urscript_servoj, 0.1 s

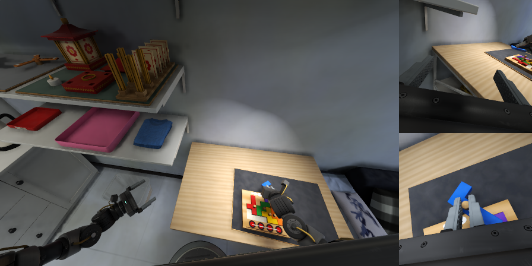R joints -16 37 -28 103 29 -48 -137, 406 -432 108, 64 -31 -70, -43 -90 0, 13. L joints 15 47 -75 77 26 38 -137, 440 232 159, 58 -81 -7, -82 -58 -3, 110. Torso joints 945. Base. Camera 130 -8 882, 69 -7 -72, -10 -100 0
servoj([-0.2802, 0.6429, -0.4803, 1.8058, 0.5067, -0.8352, -2.3828]) # right
rq_move(226) # right
servoj([0.2587, 0.8142, -1.3115, 1.3463, 0.4476, 0.6643, -2.3842]) # left
rq_move(0) # left
set_torso([0.945])
set_base([0.000, 0.000, 0.0000])

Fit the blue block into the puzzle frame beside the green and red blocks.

servoj([-0.3617, 0.7158, -0.5044, 1.8611, 0.4226, -0.7154, -2.3823]) # right
rq_move(237) # right
set_base([0.000, 0.000, -0.0001])
